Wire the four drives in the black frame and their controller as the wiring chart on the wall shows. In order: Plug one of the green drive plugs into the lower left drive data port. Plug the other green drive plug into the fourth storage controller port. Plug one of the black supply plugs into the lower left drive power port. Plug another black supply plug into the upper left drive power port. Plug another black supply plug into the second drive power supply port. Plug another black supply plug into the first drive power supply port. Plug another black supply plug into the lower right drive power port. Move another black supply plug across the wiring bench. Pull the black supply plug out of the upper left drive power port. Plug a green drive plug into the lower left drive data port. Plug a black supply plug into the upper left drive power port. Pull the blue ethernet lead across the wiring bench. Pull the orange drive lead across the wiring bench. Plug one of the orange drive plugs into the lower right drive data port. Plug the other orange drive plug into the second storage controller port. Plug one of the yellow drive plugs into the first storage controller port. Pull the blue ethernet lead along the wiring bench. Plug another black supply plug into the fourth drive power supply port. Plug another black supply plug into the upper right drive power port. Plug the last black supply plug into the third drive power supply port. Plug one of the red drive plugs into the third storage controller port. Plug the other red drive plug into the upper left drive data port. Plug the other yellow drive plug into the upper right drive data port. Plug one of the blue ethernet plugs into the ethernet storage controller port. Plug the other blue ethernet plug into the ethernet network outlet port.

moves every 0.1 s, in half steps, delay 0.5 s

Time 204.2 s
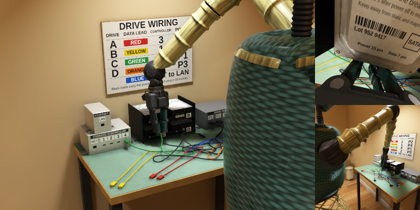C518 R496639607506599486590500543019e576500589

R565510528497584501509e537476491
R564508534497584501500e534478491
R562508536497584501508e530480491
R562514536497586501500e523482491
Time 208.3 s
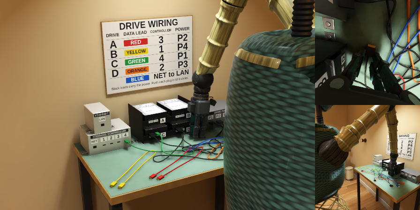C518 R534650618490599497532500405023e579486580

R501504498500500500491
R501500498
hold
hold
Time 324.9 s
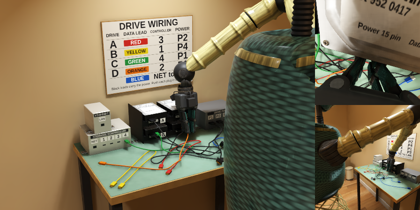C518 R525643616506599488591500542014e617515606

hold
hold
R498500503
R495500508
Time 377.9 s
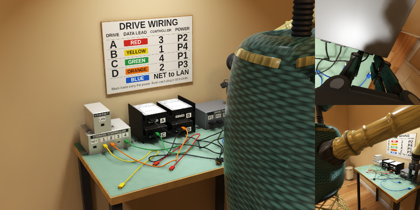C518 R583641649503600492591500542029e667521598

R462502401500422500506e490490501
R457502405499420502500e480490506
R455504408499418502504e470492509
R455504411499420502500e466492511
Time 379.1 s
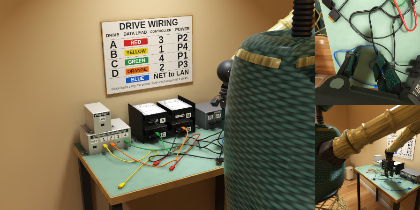C518 R564638596507600503472499596047e661514597

R471526445499448502500
R479526462499464502500e455514514
R486520477499478502503
R497512491499490502500
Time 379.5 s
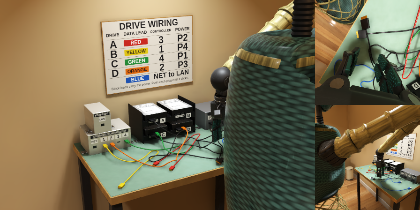C518 R554641577505600505423500563051e646512601

hold
hold
hold
hold
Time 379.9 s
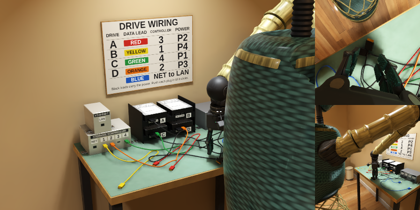C518 R549646567502600505406501533051e632513604

hold
hold
hold
hold
R495500492509498497496
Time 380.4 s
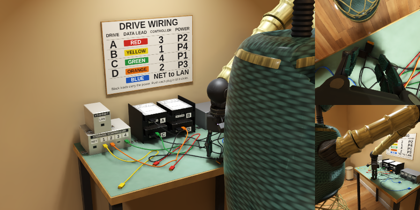C518 R548647566502600505405500530054e631514605

R494502484518498495491
R492502480523498494500
R491502480524496492500
R494500484519496493500
R496502488512498496500
R499508494507500497500e473508504
R498514499e485518509
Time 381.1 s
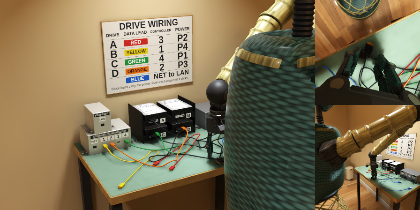C518 R548648565503599512405500530046e624512604

R493510503500506500500e488510504
R485502505500512500500e486502500
R475498505500518500500e481504500
R470500509500522500500
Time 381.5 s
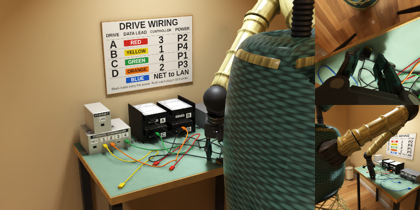C518 R546648561507596526404500528045e608508602

R467502510500524500500
R467500510500524500500
R474500507500518500500
R484500506499512502503
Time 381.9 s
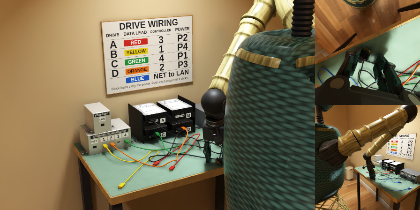C518 R545650562509596526405500532045e604510603

R497496505494508506500
R508490503489502510504e562508512
R513486502486500510500e577512514
R511488502483500511500
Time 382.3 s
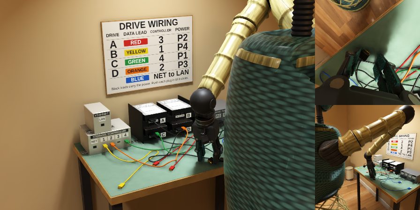C518 R538650564514596524412501548046e599511603

R505492503486500507500
R502494504491500506500
hold
R501498498499500502503
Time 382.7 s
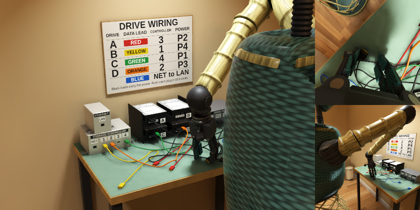C518 R537649565512597519415500553052e604512604

hold
hold
hold
hold
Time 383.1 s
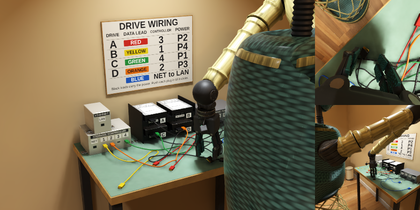C518 R538647565506599509415500553052e617515606

hold
hold
hold
hold
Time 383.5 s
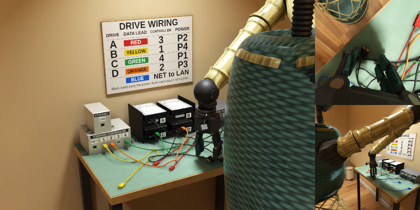C518 R539647565505599509415500553055e618515606

R506502499505502496492
R512502500511504490485
R514502500514506490500
R516502498515506491496
R513504499513506492500
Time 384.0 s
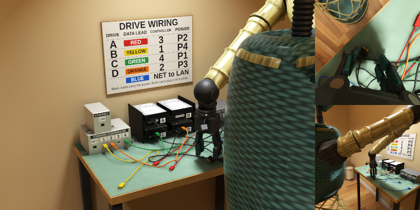C518 R539647565505599509415500553055e618515606

R508504498507504493500
R503510499e486508503
R501516498e493514507
R500512500e495510504
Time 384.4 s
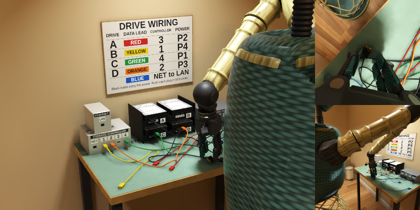C518 R541647565511598516417500556037e612512604

Re499502502
hold
R501500498502500501483
hold
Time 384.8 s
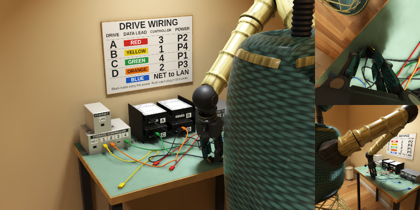C518 R543649565515597521419501558036e606511603

R500500500500500500500
hold
hold
R500498500500500500497
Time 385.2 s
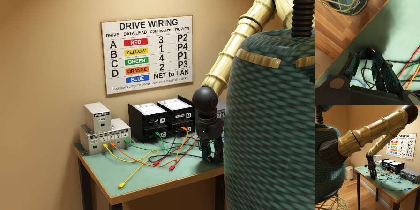C518 R543650565515597521419500558036e606512604

hold
hold
hold
R489496491496506502500
R479492481494514506500
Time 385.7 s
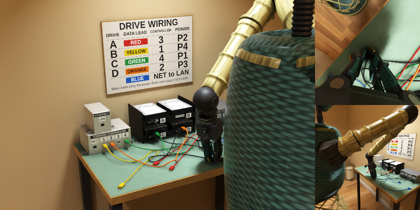C518 R543650565515597521419500558021e606512604

R469494470490526508500e495510504
R464498464489534510500e492522509
R463504469490530508500e488526511
R470508476492522509500
R480508482495514508500
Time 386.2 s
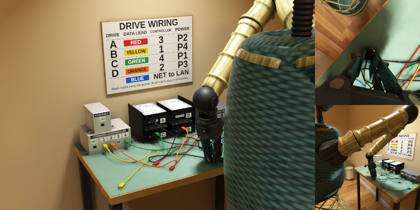C518 R542650565515597520420500559021e606512604

R487508487497510505513
hold
R497502498
R500498500499500502500
